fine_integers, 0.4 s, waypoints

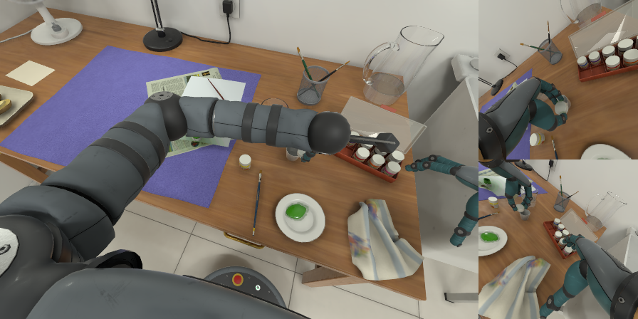R 390 -291 864, -11 24 -97, 91 42 0, 96, tips 15 -30 112, 21 123 113, 3 123 114, -13 123 111, -29 119 91. L 454 -36 839, 0 0 -100, -99 -16 0, 25, tips 15 -27 124, 24 -67 125, 6 -68 125, -10 -43 56, -22 -41 51. Camera 119 20 1282, 50 17 -85, 32 -95 0
39029,-29063,86373,-15656,-24556,-2086,9600,1486,-3008,11234,2105,12289,11307,348,12279,11381,-1275,12341,11080,-2883,11864,9080,45369,-3597,83918,23885,-20386,67,2538,1534,-2710,12425,2411,-6725,12545,641,-6771,12484,-967,-4310,5566,-2189,-4140,5119

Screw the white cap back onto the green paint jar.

39019,-29084,86373,-15662,-24553,-2077,9600,1501,-3008,11233,2097,12314,11290,353,12338,11389,-1267,12319,11047,-2875,11881,9043,45515,12603,84479,27428,-15280,-103,1039,1658,-3780,12152,2326,-6285,12437,628,-6367,12366,-976,-4334,5547,-2154,-4135,5143
